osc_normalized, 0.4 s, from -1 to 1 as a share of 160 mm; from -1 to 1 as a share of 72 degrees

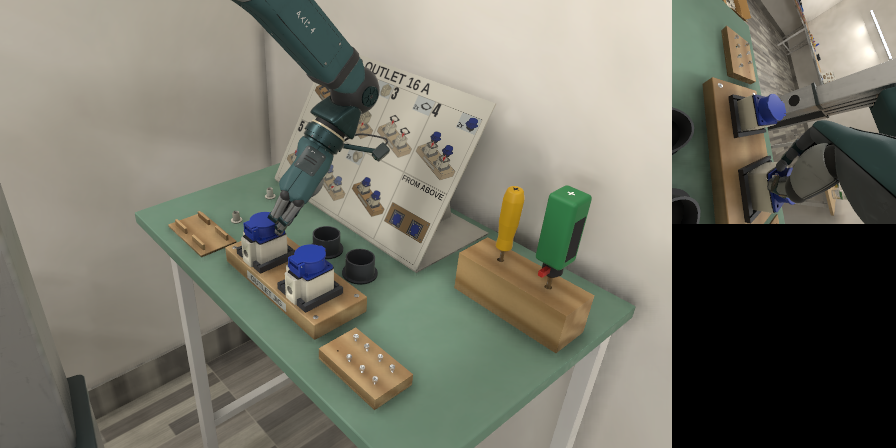R 171 -460 97, 30 28 -91, -66 75 1, 4, tips 15 33 125, 16 61 126, 6 44 73. Base. Camera -582 -176 608, 75 -38 -54, -44 -90 1

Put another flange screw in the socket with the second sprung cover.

[-0.024, -0.021, -0.003, 0.001, -0.004, -0.004, 0.91, 0.000, 0.000, 0.000, 0.000, 0.000, 0.000, 0.000, 0.000, 0.007, 0.000, 0.000, 0.000]
